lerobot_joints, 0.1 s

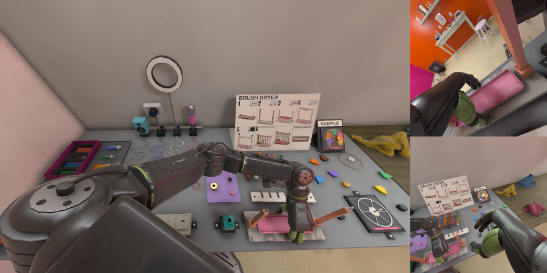R joints 134 106 -106 110 -69 77 -150, 359 -408 360, 0 63 -78, 99 -12 -9, 31, tips 15 24 124, 24 69 125, 6 70 126, -9 40 66, -21 39 60. L joints 61 -10 -86 58 99 -76 -89, 342 -167 35, 3 -4 -100, 86 50 0, 70, tips 15 -4 124, 24 -89 125, 7 -89 125, -10 -41 59, -22 -40 53. Torso joints 449. Base. Head 29 46. Camera 92 35 639, 60 34 -72, 49 -87 0
{"right_j1.pos": 134.2, "right_j2.pos": 106.3, "right_j3.pos": -106.4, "right_j4.pos": 110.1, "right_j5.pos": -69.3, "right_j6.pos": 76.6, "right_j7.pos": -150.2, "right_grip.pos": 32, "right_thumb_x.pos": 15.1, "right_thumb_y.pos": 23.8, "right_thumb_z.pos": 124.5, "right_index_x.pos": 24.0, "right_index_y.pos": 69.4, "right_index_z.pos": 125.2, "right_middle_x.pos": 5.9, "right_middle_y.pos": 69.5, "right_middle_z.pos": 125.7, "right_ring_x.pos": -9.5, "right_ring_y.pos": 39.9, "right_ring_z.pos": 66.1, "right_little_x.pos": -21.2, "right_little_y.pos": 39.0, "right_little_z.pos": 59.5, "left_j1.pos": 61.4, "left_j2.pos": -9.7, "left_j3.pos": -86.3, "left_j4.pos": 58.0, "left_j5.pos": 98.7, "left_j6.pos": -76.1, "left_j7.pos": -89.1, "left_grip.pos": 73, "left_thumb_x.pos": 15.0, "left_thumb_y.pos": -3.9, "left_thumb_z.pos": 124.2, "left_index_x.pos": 24.0, "left_index_y.pos": -88.8, "left_index_z.pos": 125.3, "left_middle_x.pos": 6.6, "left_middle_y.pos": -88.8, "left_middle_z.pos": 125.3, "left_ring_x.pos": -10.0, "left_ring_y.pos": -41.0, "left_ring_z.pos": 58.5, "left_little_x.pos": -21.7, "left_little_y.pos": -40.3, "left_little_z.pos": 52.9, "t1.pos": 449.1, "forward.pos": 0.0, "left.pos": 0.0, "turn_left.pos": 0.0, "pan.pos": 29.4, "tilt.pos": 46.4}

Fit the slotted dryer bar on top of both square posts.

{"right_j1.pos": 134.1, "right_j2.pos": 106.5, "right_j3.pos": -106.3, "right_j4.pos": 110.4, "right_j5.pos": -69.6, "right_j6.pos": 76.4, "right_j7.pos": -149.5, "right_grip.pos": 39, "right_thumb_x.pos": 15.1, "right_thumb_y.pos": 18.8, "right_thumb_z.pos": 124.5, "right_index_x.pos": 24.0, "right_index_y.pos": 75.4, "right_index_z.pos": 125.2, "right_middle_x.pos": 5.9, "right_middle_y.pos": 75.5, "right_middle_z.pos": 125.7, "right_ring_x.pos": -9.5, "right_ring_y.pos": 39.9, "right_ring_z.pos": 66.1, "right_little_x.pos": -20.7, "right_little_y.pos": 39.2, "right_little_z.pos": 58.9, "left_j1.pos": 61.5, "left_j2.pos": -9.8, "left_j3.pos": -86.2, "left_j4.pos": 58.0, "left_j5.pos": 98.7, "left_j6.pos": -76.2, "left_j7.pos": -89.1, "left_grip.pos": 74, "left_thumb_x.pos": 15.1, "left_thumb_y.pos": -3.7, "left_thumb_z.pos": 124.1, "left_index_x.pos": 23.9, "left_index_y.pos": -90.0, "left_index_z.pos": 125.3, "left_middle_x.pos": 6.5, "left_middle_y.pos": -90.1, "left_middle_z.pos": 125.3, "left_ring_x.pos": -10.0, "left_ring_y.pos": -40.0, "left_ring_z.pos": 61.5, "left_little_x.pos": -21.7, "left_little_y.pos": -39.3, "left_little_z.pos": 55.9, "t1.pos": 449.1, "forward.pos": 0.0, "left.pos": 0.1, "turn_left.pos": 0.0, "pan.pos": 29.4, "tilt.pos": 46.4}
